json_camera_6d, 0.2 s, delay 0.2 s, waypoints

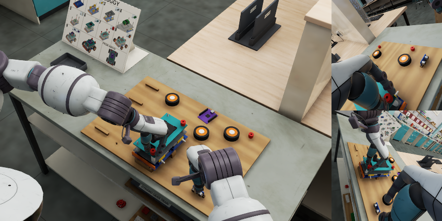R 88 201 1071, 0 69 72, -11 -72 69, 13, tips 21 34 153, 23 81 155, 8 54 93. L -41 133 1275, -2 70 71, -92 27 -30, 0, tips 7 -43 154, 38 -65 156, 9 -56 87. Base. Camera 1905, 0 -69 -72
{"right": {"position": [0.088, 0.201, 1.071], "rotation": [-0.994, 0.079, -0.073, -0.108, -0.717, 0.689], "gripper": 0.013, "thumb": [0.021, 0.034, 0.153], "index": [0.023, 0.081, 0.155], "middle": [0.008, 0.054, 0.093]}, "left": {"position": [-0.041, 0.133, 1.275], "rotation": [0.399, 0.659, -0.638, -0.917, 0.268, -0.297], "gripper": 0.000, "thumb": [0.007, -0.043, 0.154], "index": [0.038, -0.065, 0.156], "middle": [0.009, -0.056, 0.087]}, "base": [0.000, 0.000, 0.000]}

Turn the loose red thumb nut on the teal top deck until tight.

{"right": {"position": [0.088, 0.201, 1.072], "rotation": [-0.994, 0.079, -0.073, -0.108, -0.717, 0.689], "gripper": 0.013, "thumb": [0.022, 0.034, 0.153], "index": [0.023, 0.081, 0.155], "middle": [0.009, 0.053, 0.092]}, "left": {"position": [-0.041, 0.133, 1.275], "rotation": [0.398, 0.656, -0.642, -0.917, 0.270, -0.294], "gripper": 0.012, "thumb": [0.021, -0.032, 0.153], "index": [0.024, -0.076, 0.155], "middle": [0.009, -0.056, 0.086]}, "base": [0.000, 0.000, 0.000]}
